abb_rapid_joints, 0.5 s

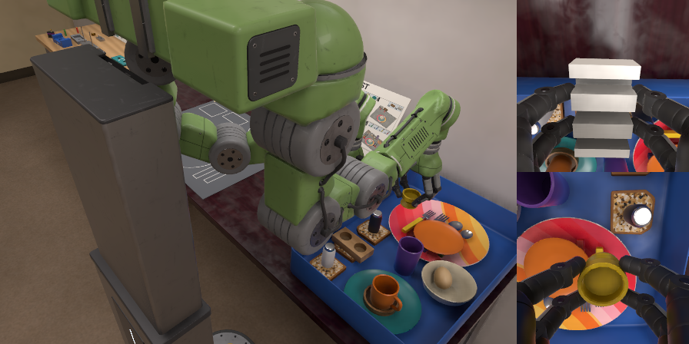R joints -2 1 64 41 50 -135 -35, 556 -182 149, 0 0 -100, 4 100 0, 31, tips 18 -23 146, 18 23 146, -18 23 146, -18 -23 146. L joints -35 -8 59 63 117 151 -30, 430 -47 149, 0 1 -100, 100 -4 0, 51, tips 19 34 146, 18 -33 146, -18 -33 146, -18 34 146. Torso joints 772. Base. Camera -272 -510 823, 53 60 -60, 75 -66 0
T_ROB_R: MoveAbsJ [-2.4,1.2,64.3,41.0,50.1,-135.0,-35.0], vmax, fine, tool0;
T_ROB_R: g_MoveTo 30.6;
T_ROB_R: Set_thumb [18.5,-23.3,146.0];
T_ROB_R: Set_index [18.4,23.3,145.8];
T_ROB_R: Set_middle [-18.4,23.3,146.0];
T_ROB_R: Set_ring [-18.4,-23.2,145.8];
T_ROB_L: MoveAbsJ [-34.9,-8.0,59.0,62.8,117.3,150.9,-30.2], vmax, fine, tool0;
T_ROB_L: g_MoveTo 51.0;
T_ROB_L: Set_thumb [18.6,33.8,146.2];
T_ROB_L: Set_index [18.4,-33.2,146.2];
T_ROB_L: Set_middle [-18.4,-33.2,146.2];
T_ROB_L: Set_ring [-18.4,33.7,146.3];
Set_torso [771.6];
Set_base [0.0,0.0,0.0];

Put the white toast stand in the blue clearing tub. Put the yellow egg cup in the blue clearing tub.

T_ROB_R: MoveAbsJ [-2.6,1.4,64.1,40.8,49.9,-135.0,-34.8], vmax, fine, tool0;
T_ROB_R: g_MoveTo 15.1;
T_ROB_R: Set_thumb [18.9,-16.8,144.0];
T_ROB_R: Set_index [18.4,14.1,142.9];
T_ROB_R: Set_middle [-18.4,14.9,143.8];
T_ROB_R: Set_ring [-18.4,-14.8,143.6];
T_ROB_L: MoveAbsJ [-34.6,-8.1,59.1,62.9,117.5,150.8,-30.4], vmax, fine, tool0;
T_ROB_L: g_MoveTo 36.1;
T_ROB_L: Set_thumb [18.6,23.6,144.1];
T_ROB_L: Set_index [18.4,-18.2,143.4];
T_ROB_L: Set_middle [-18.4,-18.2,143.4];
T_ROB_L: Set_ring [-18.4,18.2,143.4];
Set_base [-18.4,-56.8,-1.5];
